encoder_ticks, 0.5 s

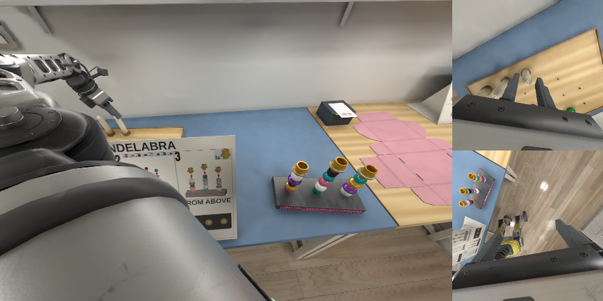R joints -9 138 38 86 -41 110 -155, 346 -312 523, 0 0 -100, 0 -100 0, 110. L joints 81 101 -107 44 -57 65 -55, 182 779 121, 25 5 -97, 17 -99 0, 33. Torso joints 463. Base. Head 44 48. Camera 97 55 515, 48 47 -74, 70 -72 0
1949,3613,2477,3026,1578,3298,288,110,2968,3201,828,2548,1403,2782,1418,33,463,0,0,2048,2549,2591

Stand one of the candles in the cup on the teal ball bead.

1950,3612,2477,3026,1578,3298,288,110,2979,3154,669,2503,1557,2718,1348,33,463,0,0,2048,2548,2590
